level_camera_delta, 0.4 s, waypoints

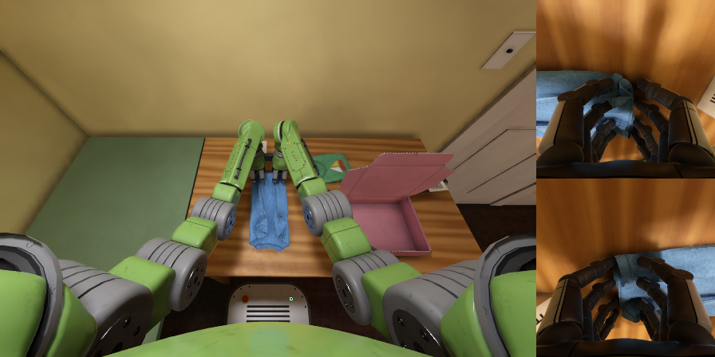R 43 732 489, -7 100 0, 0 0 -100, 31, tips 18 -24 147, 18 24 146, -18 24 146, -18 -24 147. L -40 732 490, 7 100 0, 0 0 100, 32, tips 18 24 147, 18 -24 146, -18 -24 147, -18 24 146. Base. Head 0 57. Camera 750, 0 84 54, 100 0 0

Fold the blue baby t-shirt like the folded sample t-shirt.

R500502499500500500497t500504500i500498501m500497500r500504500 L500502499500500500497t500497500i500502501m500504500r500497500 E500500
